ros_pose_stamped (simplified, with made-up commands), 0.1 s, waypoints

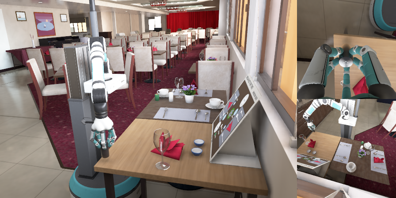R 353 -599 97, 0 0 -100, 75 67 0, 34, tips 0 -27 146, 24 -8 146, 14 19 146, -14 20 146, -25 -8 146. Base. Camera 885 -1552 659, -28 91 -30, 96 28 -4
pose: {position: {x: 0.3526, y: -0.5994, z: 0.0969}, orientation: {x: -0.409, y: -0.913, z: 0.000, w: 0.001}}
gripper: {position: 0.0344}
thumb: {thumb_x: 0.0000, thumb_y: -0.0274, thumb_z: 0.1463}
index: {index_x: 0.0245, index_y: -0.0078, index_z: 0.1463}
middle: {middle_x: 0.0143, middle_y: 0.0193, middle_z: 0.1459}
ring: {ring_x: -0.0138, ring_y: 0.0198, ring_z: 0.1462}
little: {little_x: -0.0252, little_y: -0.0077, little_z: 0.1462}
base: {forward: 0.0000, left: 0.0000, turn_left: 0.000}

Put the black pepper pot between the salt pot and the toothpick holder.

pose: {position: {x: 0.3579, y: -0.5244, z: 0.1103}, orientation: {x: -0.451, y: -0.892, z: 0.001, w: 0.001}}
gripper: {position: 0.0196}
thumb: {thumb_x: 0.0000, thumb_y: -0.0164, thumb_z: 0.1412}
index: {index_x: 0.0094, index_y: -0.0028, index_z: 0.1392}
middle: {middle_x: 0.0063, middle_y: 0.0083, middle_z: 0.1399}
ring: {ring_x: -0.0049, ring_y: 0.0068, ring_z: 0.1382}
little: {little_x: -0.0102, little_y: -0.0037, little_z: 0.1391}
base: {forward: -0.0001, left: -0.0001, turn_left: 0.000}
